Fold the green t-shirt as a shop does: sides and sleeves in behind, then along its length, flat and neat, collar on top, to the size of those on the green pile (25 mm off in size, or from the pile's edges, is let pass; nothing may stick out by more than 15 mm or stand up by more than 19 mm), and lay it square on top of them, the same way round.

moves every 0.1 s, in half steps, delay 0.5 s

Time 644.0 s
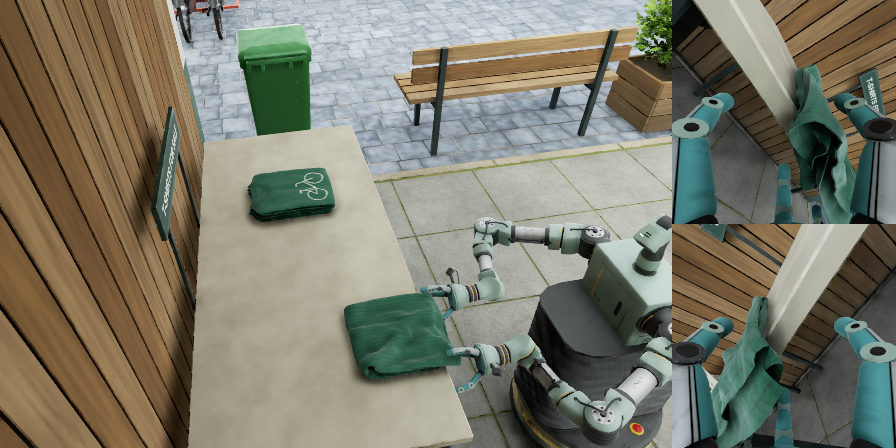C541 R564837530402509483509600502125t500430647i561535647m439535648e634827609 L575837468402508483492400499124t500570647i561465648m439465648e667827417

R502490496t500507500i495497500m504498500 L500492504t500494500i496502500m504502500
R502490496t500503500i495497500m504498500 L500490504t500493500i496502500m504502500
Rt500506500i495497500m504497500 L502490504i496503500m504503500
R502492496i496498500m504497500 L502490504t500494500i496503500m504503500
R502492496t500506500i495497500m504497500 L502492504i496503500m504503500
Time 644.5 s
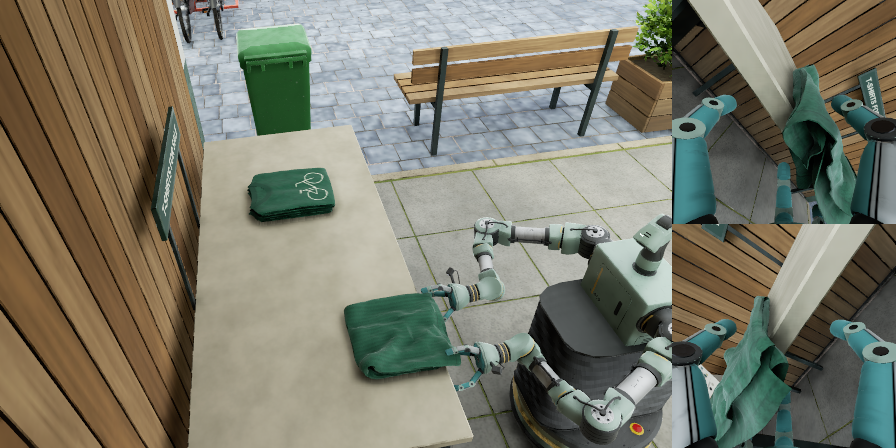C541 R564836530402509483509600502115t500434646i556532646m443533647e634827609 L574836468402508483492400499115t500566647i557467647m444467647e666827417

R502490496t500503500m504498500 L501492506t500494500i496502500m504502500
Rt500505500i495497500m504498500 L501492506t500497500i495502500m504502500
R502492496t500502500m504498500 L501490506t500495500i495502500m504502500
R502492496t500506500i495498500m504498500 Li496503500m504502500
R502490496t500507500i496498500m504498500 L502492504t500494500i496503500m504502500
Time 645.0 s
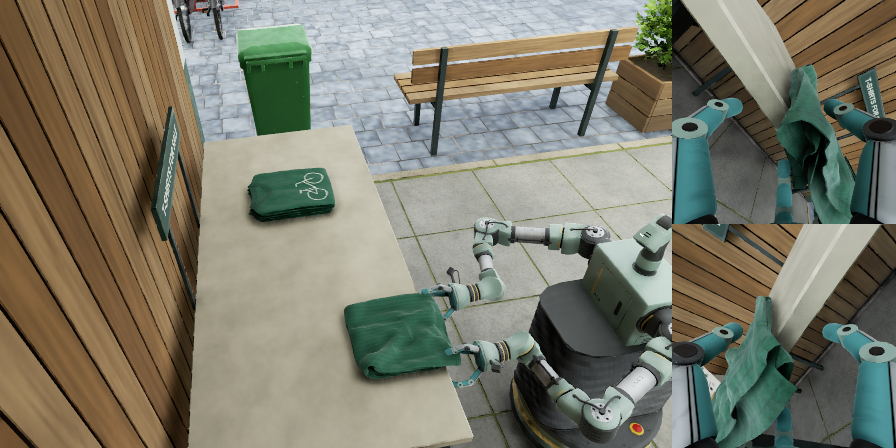C541 R564835529402509483509600502100t500441646i549528646m449529647e633826608 L574835469402508483492400499100t500557647i552471647m449471647e666826418

R502490496i496498500m504498500 L502492504t500496500i496503500m504503500
R504490496t500505500i496498500m504497500 L502492504t500496500i496502500m504503500
R504492496t500505500i496497500m504497500 L502490504t500495500i496502500m504503500
R504492496t500505500i496497500m504497500 L500490504t500495500i496502500m504502500
R502492496t500505500i496497500m504498500 Lt500495500i496502500m504502500
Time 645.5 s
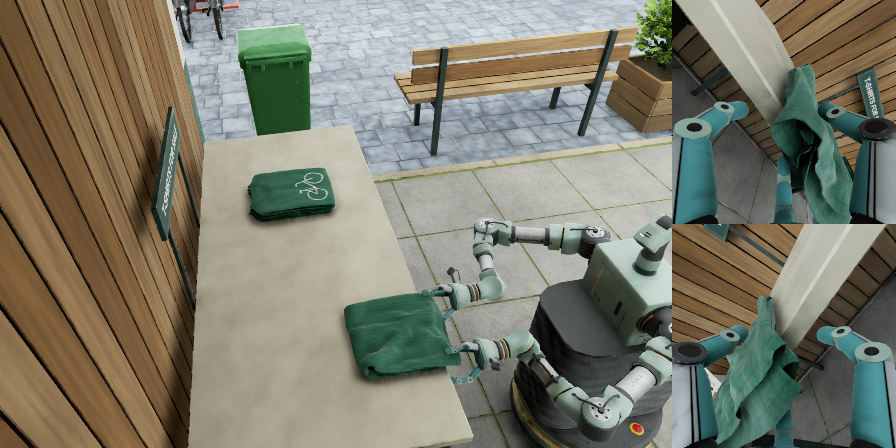C541 R564834528402509483509600502086t500448646i543525646m455526647e633826607 L574834470402508483492400499087t500551647i545474647m455474647e665826418

R502492496t500505500i496498500m505498500 L500492504t500495500i496502500m504502500
R502492496t500504500i496498500m505498500 L502492504t500495500i496502500m504502500
R502492496t500504500i496498500m504498500 L502492504t500495500i496502500m504502500
R502492496t500504500i496498500m504497500 L502492504t500495500i496503500m504502500
R502492496t500504500i496498500m504497500 L502492504t500495500i496503500m504503500
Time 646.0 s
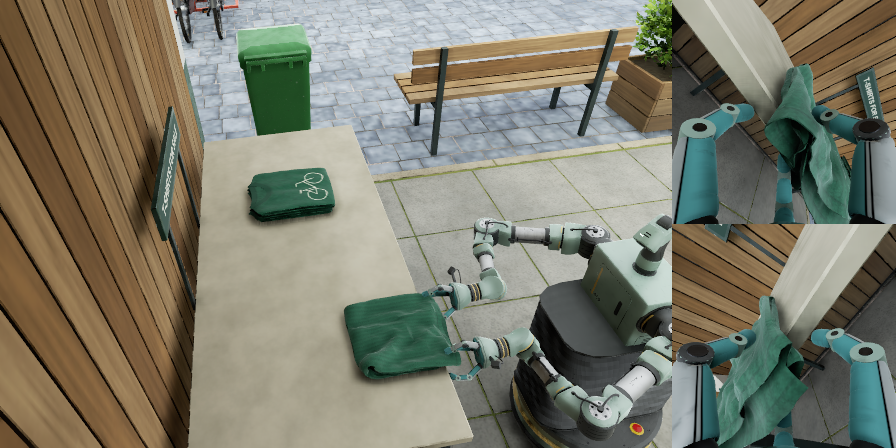C541 R565833527402509483509600502072t500457646i537521646m460523647e633826607 L574832471402508483492400499073t500543647i540477647m460477647e665825419

R502492496t500504500i496498500m504497500 L502492504t500495500i493504500m504503500
R502492496t500504500i496498500m505497500 L502490504t500495500i495502500m505503500
R502492496t500504500i496498500m505497500 L502492504t500495500i495502500m505502500
R502490496t500504500i496498500m505498500 L502492504t500496500i496503500m505502500
Rt500504500i496498500m505497500 L502492504t500495500i496503500m505503500
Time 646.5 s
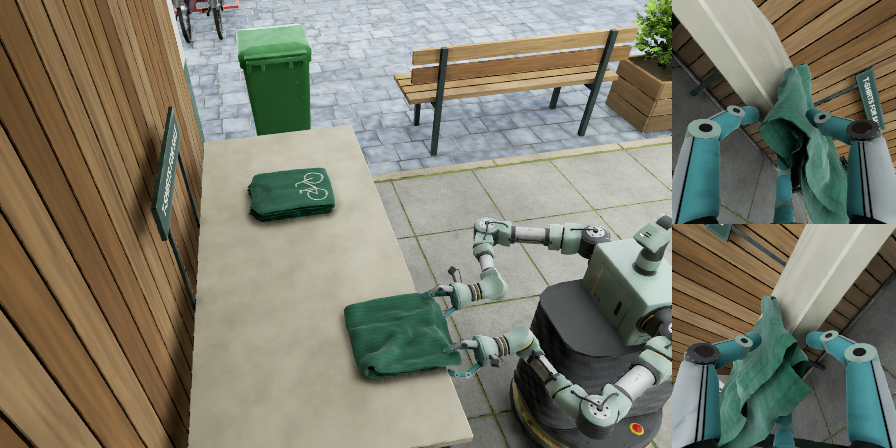C541 R565832527402509483509600502059t500463646i532518646m466520647e633825606 L574832472402508483492400499060t500536647i534480647m466480647e664825419

R502490498t500504500i496498500m505497500 L502490504t500496500i496503500m504503500
Rt500504500i496497500m504497500 Li495502500m504503500
R502492500t500501500i498498499m503498499 Lt500497499i496502499m504503499
Rt500508497i489493495m512493495 Lt500487495i484509493m516509493
Rt500502500i498499500m503498500 L502496500t500478490i475515485m526515485
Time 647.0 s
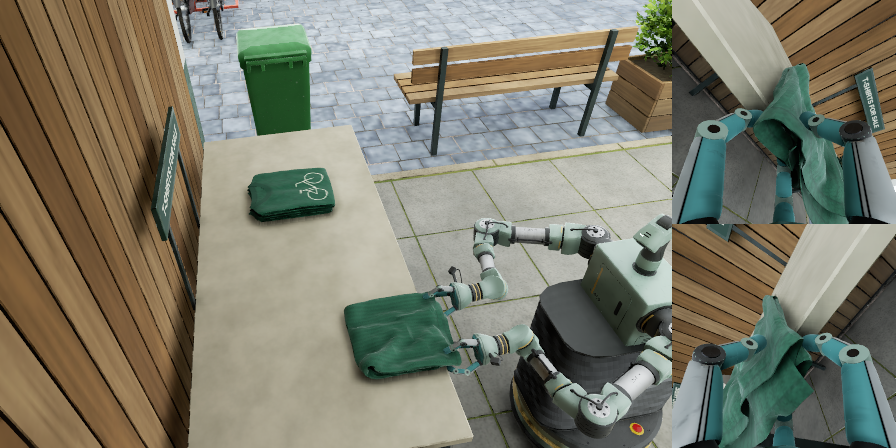C541 R565831526402509483509600502046t500470646i526515646m473516647e632825605 L574830472402508483492400499045t500528647i527484647m472484647e664824420

Rt500503501i499499501m502499501 Lt500475487i471517481m529517481
Rt500497502i503502502m497502502 Lt500484492i482511489m519511489
Rt500509497i488493495m512493495 Lt500488495i488508494m511507494
Rt500520490i476486486m525486485 Lt500487494i487508493m512508493
Rt500526486i470483479m531482478 Lt500486494i486509492m513509492
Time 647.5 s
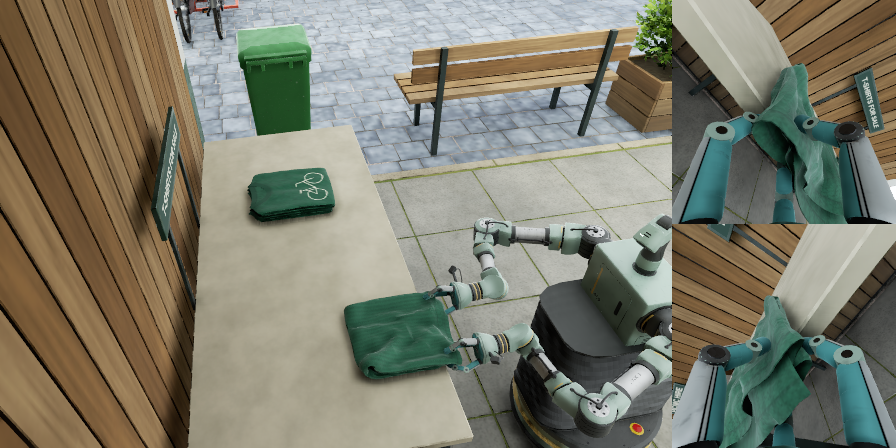C541 R565830526402509483509600502027t500477645i518510644m482510644e632824605 L573830473402508483492400499020t500518644i516491643m484491643e663824420

Rt500520489i477487483m524486482 Lt500483491i483511488m517511488
Ri479488485 Lt500479488i479513484m521513484
Rt500520489 Li478514483m522514483
Ri479488484 Lt500479487
L500498500t500479487
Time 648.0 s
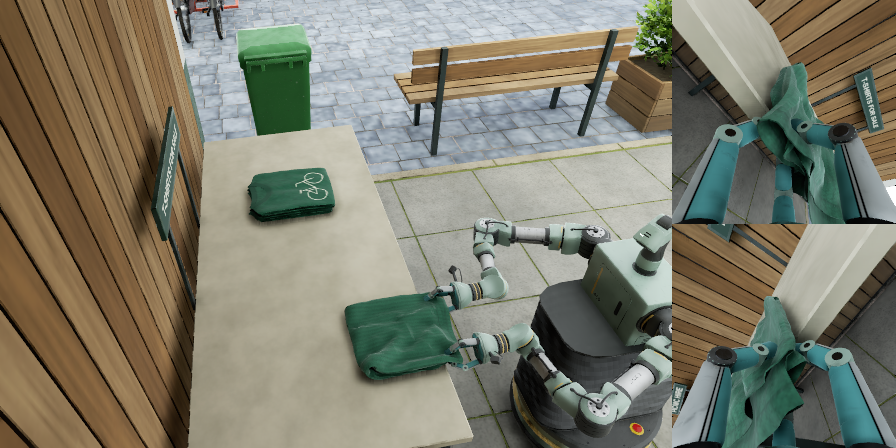C541 R565830526402509483509600502007t500485643i508505641m492505641e632824605 L574829473402508483492400499008t500514643i509493642m491494641e663824420

Li478514483
Rt500520488m523486482
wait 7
R502490500 L502490500500500498500
R502482500500500498500 L502482500500500496500
R502474500500500496500e498476500 L502472500501500494500
R502468500501500494500e496466496 L502468500501500494500
R500464500501500494500e496466498 L500462500503500494500e498462502
R498462500501500492500e498478500 L500462500503500492500e498464502
R496458500501500490500e497466494 L498458498501500492500
R496458500503500490500 L500458500501500490500
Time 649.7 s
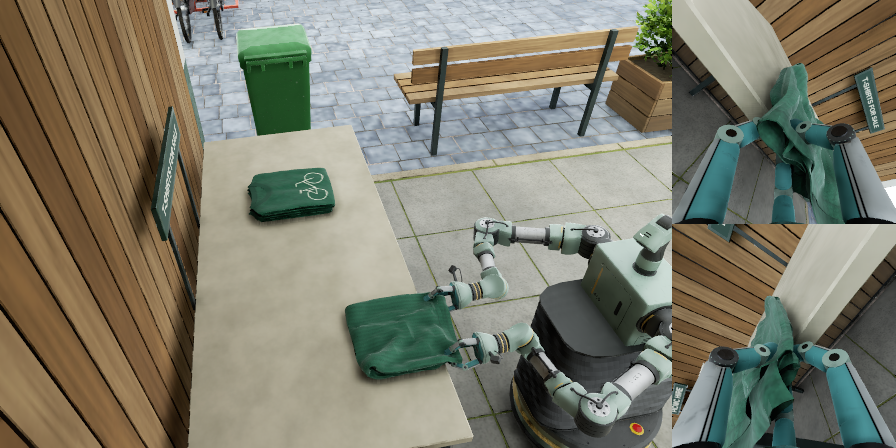C541 R565829526402509483509600502006t500485643i507504641m493505642e632824605 L573829473402509483491400499007t500513644i509493642m491494642e663823420

R494456499504500486500 L496458500502500486500
R490456499504500482500 L494456499504500480500
R484454498505500476500 L486454496505500476500
R478454498505500474500 L480454496505500474500
R472456495505500472500 L475456493505500472500
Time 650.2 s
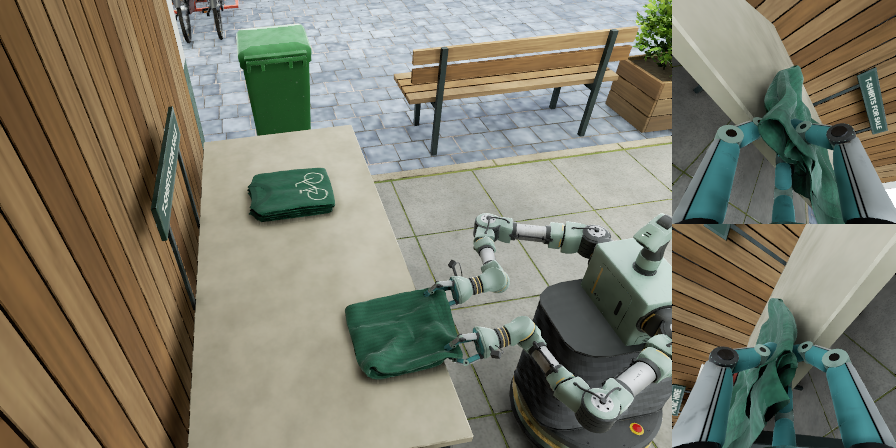C541 R564823526402514483514599502005t500485643i507504641m493505642e632818605 L573823472402514483487401498007t500513644i509493642m491494642e663817420

R470456495503500472500 L469456492505500472500
R468458494503500472500 L466458494505500472500
R468460494505500472500 L468460494505500472500m522514483
R468464494505500472500 L468462494505502472500
R470466497505500474500 L471466493505502474500t500479487
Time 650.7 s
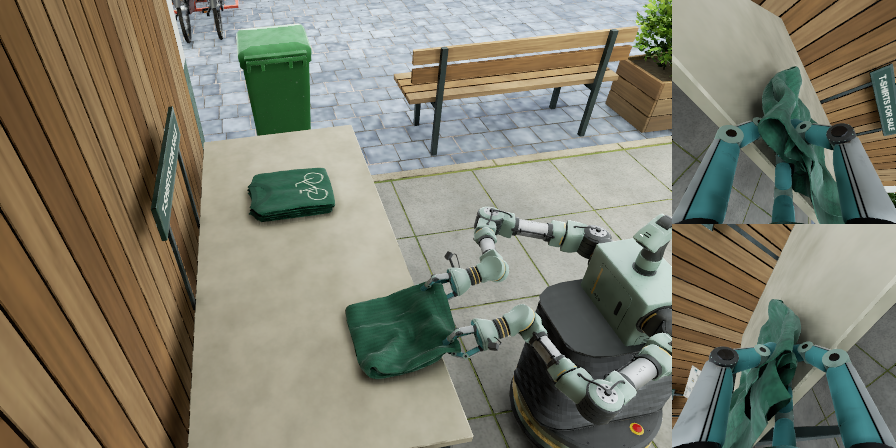C541 R561815525405526484526596505005t500485643i507504641m493505642e631808603 L571815472405526483474404496007t500513644i509493642m491494642e662808422

R470468497505500474500 L471468493505500476500i478515482
R472470497505500476500 L472472495505500476500
R472474495502500478500 L474474495504500478500
R476476495502500480500 L476476495504500480500
R478480498502500482500 L478478496504500482500
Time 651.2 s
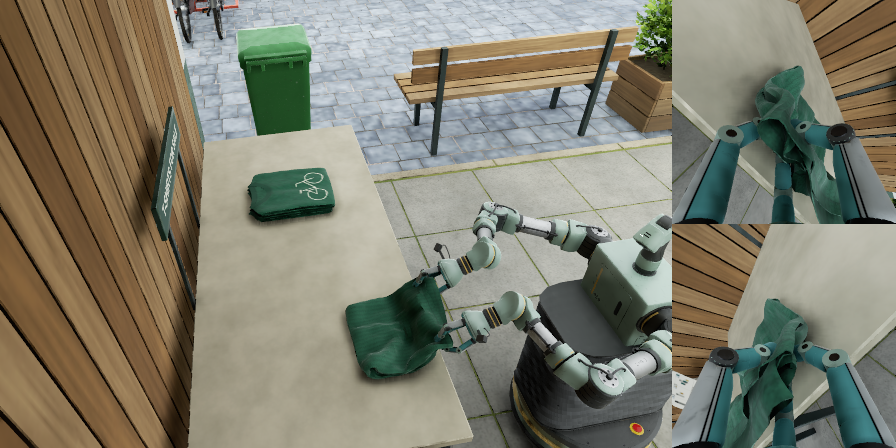C541 R555809524412544485544590508005t500486643i507504641m493505642e631798597 L564808471412544484456410493007t500512644i509493642m491493642e660798428

R482482498504500484500 L482482496502500484500
R488486499 L488488497
hold
hold
hold
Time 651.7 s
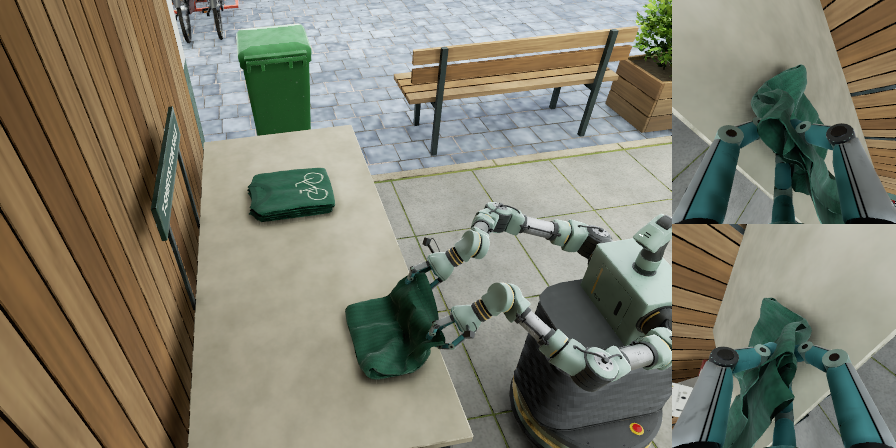C541 R549804523420559486558581510005t500486643i507505641m493505642e632791588 L558804469420558486443419490007t500512644i509493642m491493642e658791436

hold
R502498500
hold
R502494500 L502492500
R502486500e499490494 L502486500e499488506
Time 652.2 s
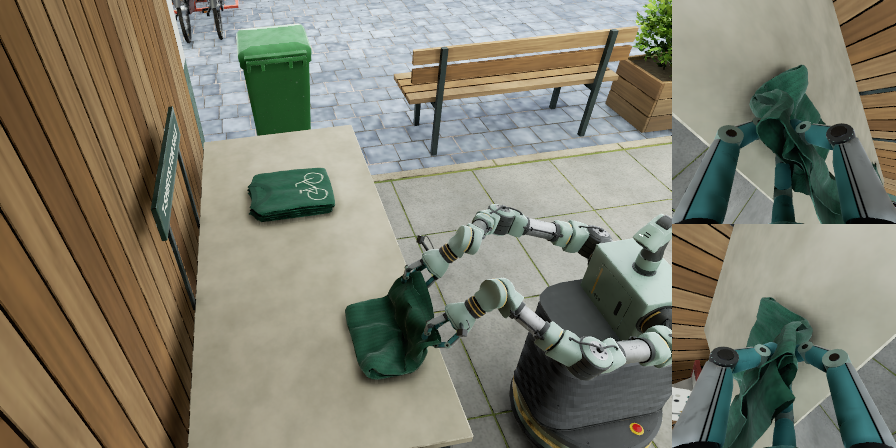C541 R546802523425564487563577512005t500486643i507505641m493505642e632789583 L556802469424564487437423489007t500512644i509493642m491493642e656789441

R504474500e498478496 L504474500e500476504
R504462500e498466496 L504462500e498464504
R504452500e498458496 L504452500e498456504
R504442500e499450494 L504444500e497450506
R502432502e501442490 L502434500e497444510
R504428500e501440488 L504428500e497442512
R504434500e499444490 L504434500e497444510
R504440500e499448492 L504438500e497446506
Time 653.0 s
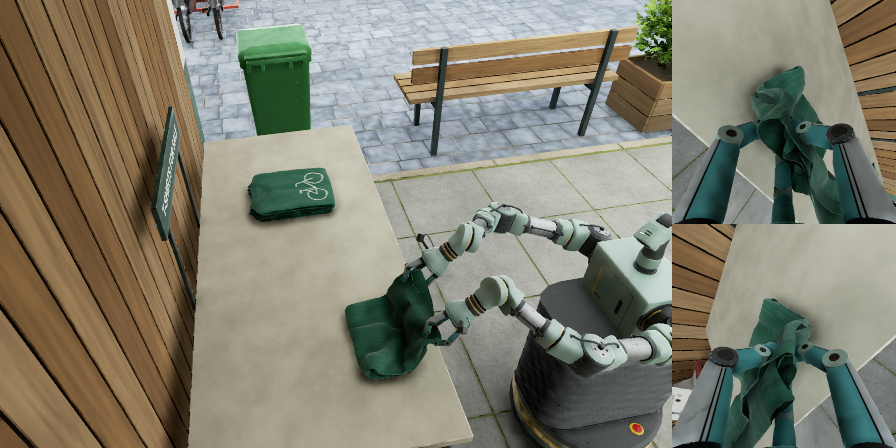C541 R546799523424564487563577512005t500486643i507505641m493505642e632786582 L556799469424564487437423489007t500512644i509493642m491493642e656785442

R502442500e499448494 L502442500e497448506
R502440500e499446494 L502440500e497446506
R504438500e499444494 L504438500e497446506
R504438500e499446494 L504440500e497446506
R504438500e499446492 L504438500e497446506
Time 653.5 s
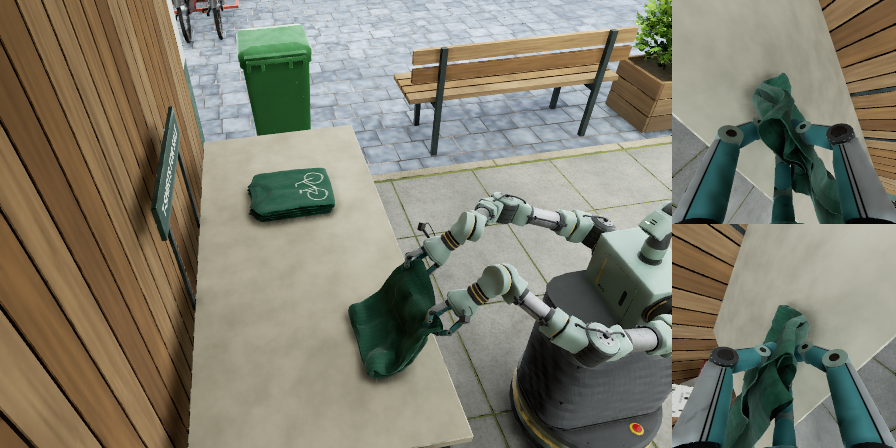C541 R546787523424564487563577512005t500486643i507505641m493505642e632774582 L556787469424564487437423489007t500512644i509493642m492493642e657774442

R504440502e499448494 L504440498e497448506
R504442500e499448492 L504440500e497448506
R504442500e499450494 L504442500e495450506
R504440500e499448492 L504440500e495448506
R504440500e499448494 L504440500e495448506
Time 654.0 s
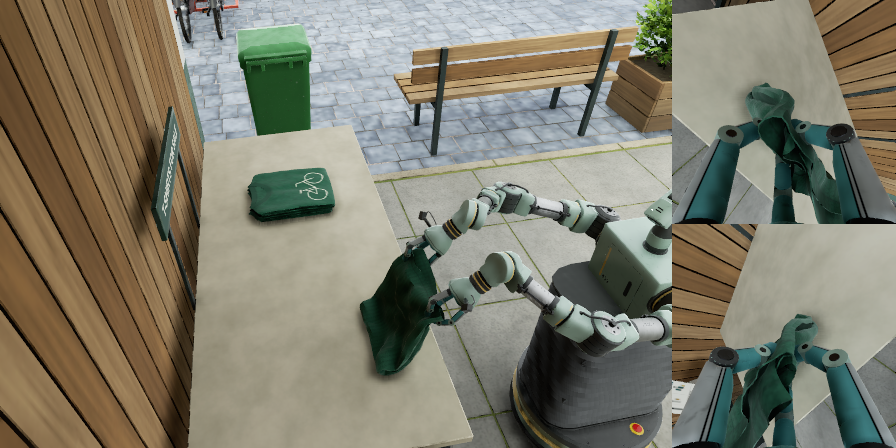C541 R546776523424564487563577512005t500486643i507505641m493505642e632763582 L556776469424564487437423489007t500512644i509493642m492493642e657763442

R504440500e499446492 L504440500e497446506
R502442500e499448494 L504442500e497448506
R502440502e499446492 L504440500e497446506
R504442502e499448494 L504442500e495448506
R504442500e499448494 L504442498e495448506
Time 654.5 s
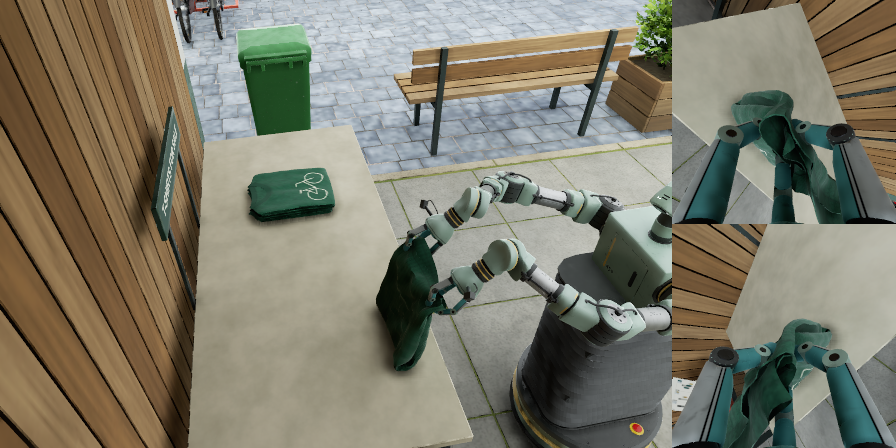C541 R546765523424564487563577512005t500486643i507505641m493505642e632752582 L556765469424564487437423489007t500512644i509493642m492493642e657752442

R504440500e499448494 L504440498e495448506
R504438500e499446492 L504438500e495446508
R504438500e499446492 L504440500e495446508
R504442500e499448492 L504442500e495448508
R504444500e499450492 L504444500e497448508
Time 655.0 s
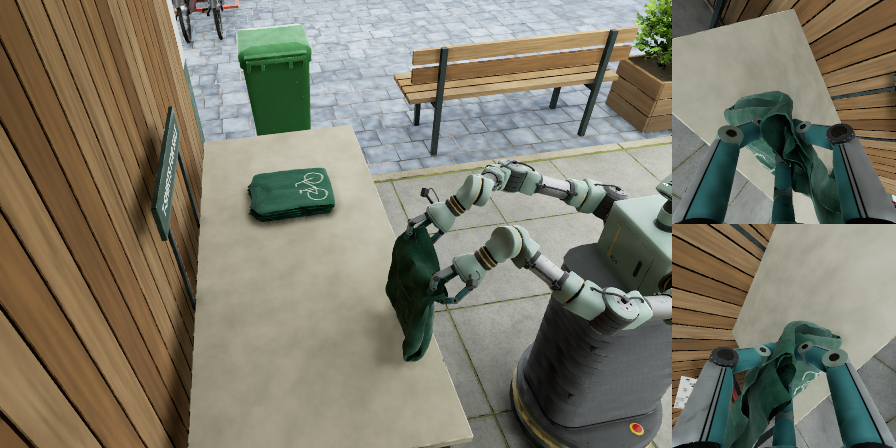C541 R546754523424564487563577512005t500486643i507505641m493505642e632741582 L556754469424564487437423489007t500512644i509493642m492493642e657741442

R504446500e499452492 L504446500e497452508
R504448500e499454494 L504448500e495454506
R504450500e496454496 L504450500e496454504
R504458500e496460498 L504458500e496460502
R504468502e496470496 L504468500e496470504
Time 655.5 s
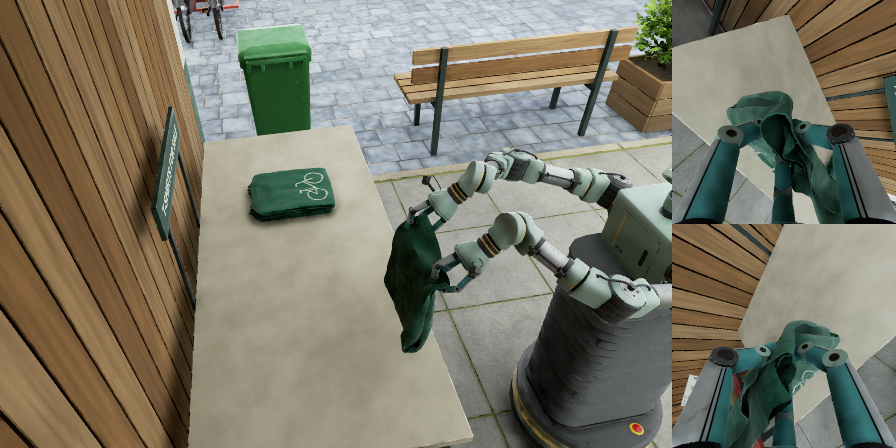C541 R546743523424564487563577512005t500486643i507505641m493505642e632730582 L556742469424564487437423489007t500512644i509493642m492493642e657729442

R504480502 L504480500
hold
hold
hold
R504494500
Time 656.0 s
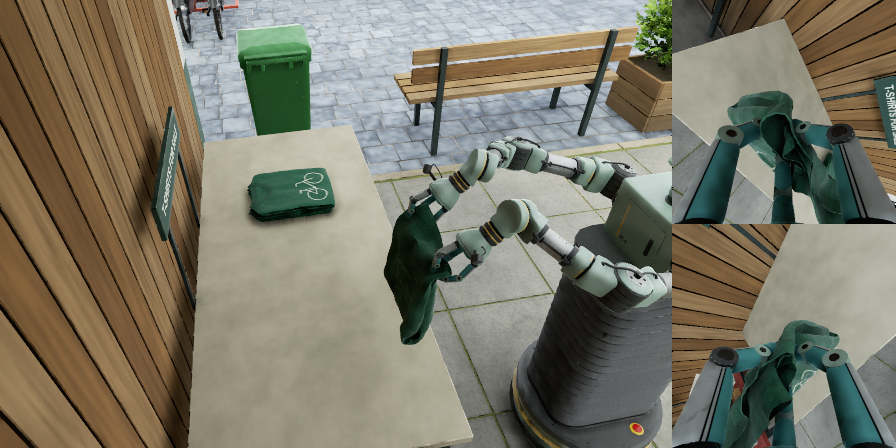C541 R546733523424564487563577511005t500486643i507505641m493505642e632720583 L556733469424564487437423489007t500512644i509493642m492493642e657719442

hold
hold
L504496500
hold
hold
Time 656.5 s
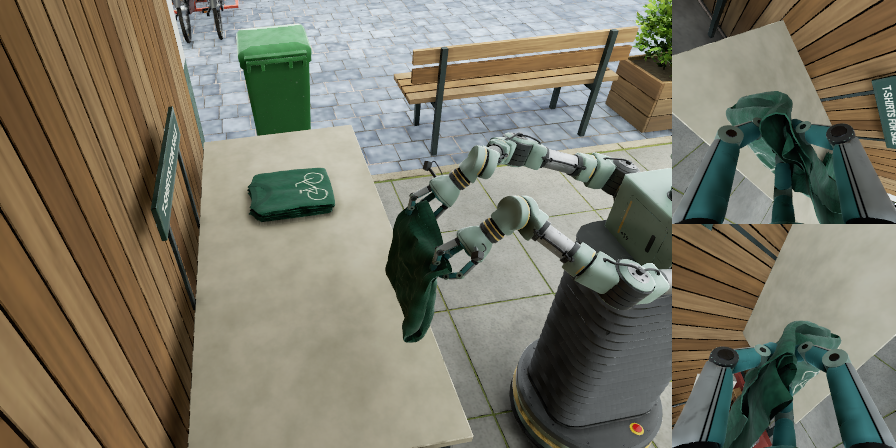C541 R546731523424564487563577512005t500486643i507505641m493505642e632717583 L555731469424564487437423489007t500512644i509493642m492493642e657717441

hold
B501499500
B503495500
B505490500
B508485500
B511480500
B513476501
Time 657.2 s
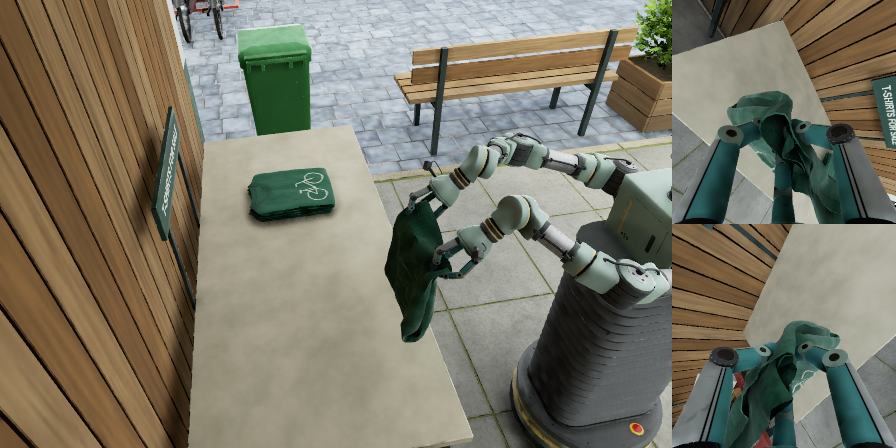C541 R546731523424564487563577512005t500486643i507505641m493505642e632717583 L555731469424564487437423489007t500512644i509493642m492493642e657717441

B516472501
B518468500
B520463500
B522459501
B524456501
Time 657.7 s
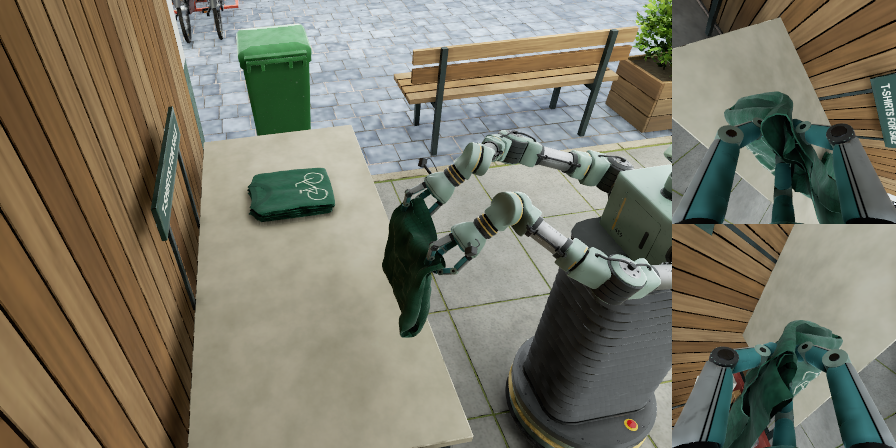C541 R542731528424564488563577512005t500486643i507505641m493505642e628717588 L551731474424564487437423489007t500512644i509493642m492493642e652717447

B526453501
B528449501
B530446501
B531444501
B532441501
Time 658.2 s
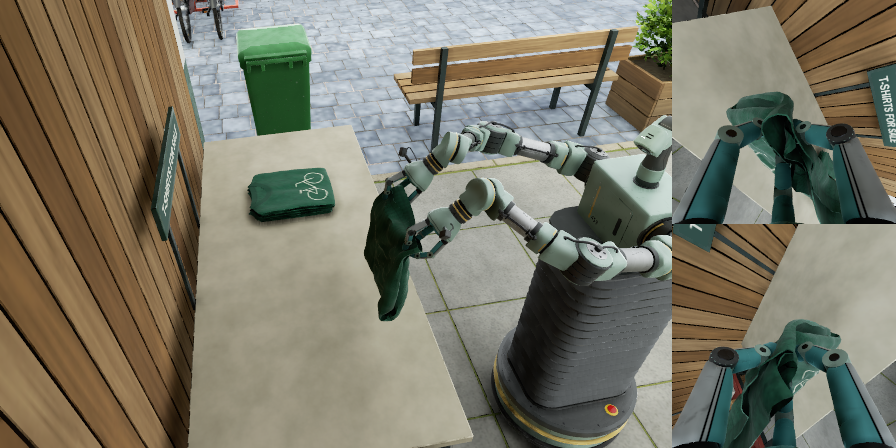C541 R529731543424564487563577512005t500486643i507505641m493505642e614717604 L538731489424564487437423489007t500512644i509493642m492493642e639717463

B533439501
B534438501
B535436501
B536435501
B536434501
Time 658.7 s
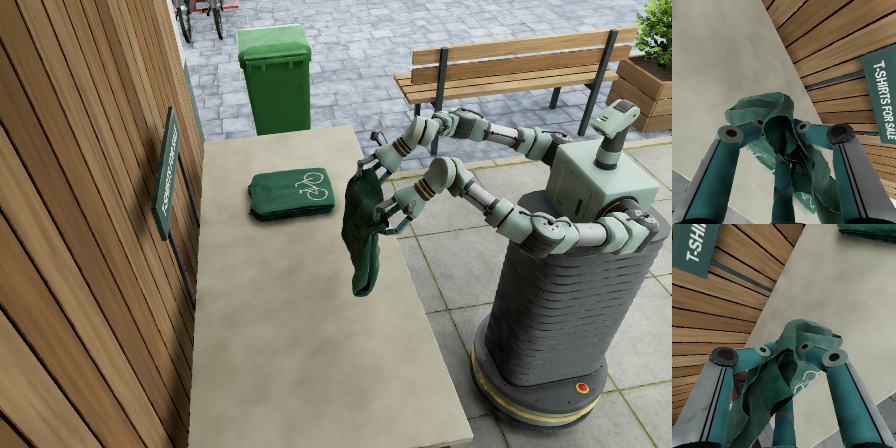C541 R509731568425564487563577512005t500486643i507505641m493505642e594717628 L518731513424564486437423489007t500512644i509493642m492493642e620717487

B536434501
B536434501
B536435501
B536435501
B535436501
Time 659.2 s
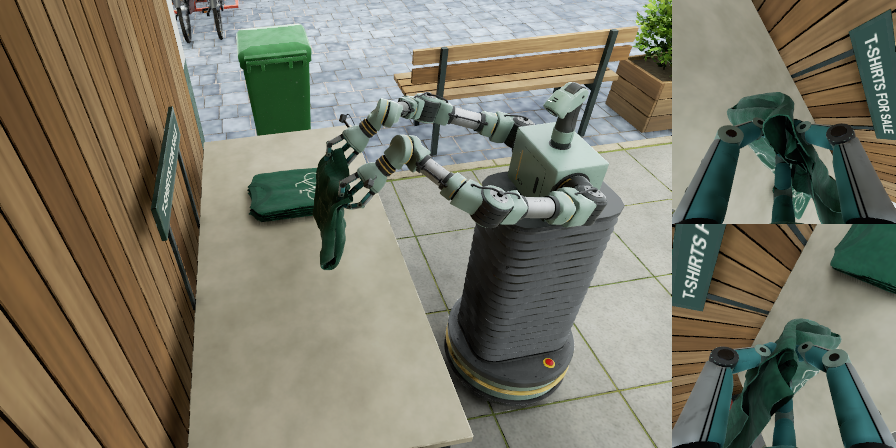C541 R484731597425564487563577512005t500486643i507505641m493505642e569717658 L494731543424564486437423489007t500512644i509493642m492493642e596717517

B534437501
B533439501
B532441501
B531444501
B530446501
